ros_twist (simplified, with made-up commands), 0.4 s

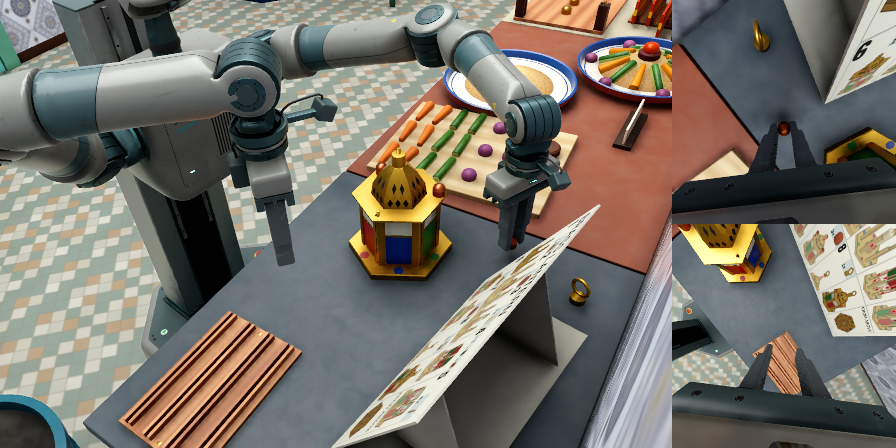R 604 -219 240, 0 0 -100, 82 -58 0, 42. L 770 185 32, 0 -1 -100, -31 -95 1, 22. Base. Camera 1076 -572 794, -53 52 -67, 75 66 -8

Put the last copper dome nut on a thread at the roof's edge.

right_twist: {linear: {x: 0.000, y: 0.000, z: 0.000}, angular: {x: 0.00, y: 0.00, z: 0.00}}
right_gripper: {position: 0.042}
left_twist: {linear: {x: -0.056, y: -0.061, z: 0.220}, angular: {x: 0.01, y: 0.00, z: -0.11}}
left_gripper: {position: 0.000}
cmd_vel: {linear: {x: 0.000, y: 0.000}, angular: {z: 0.000}}
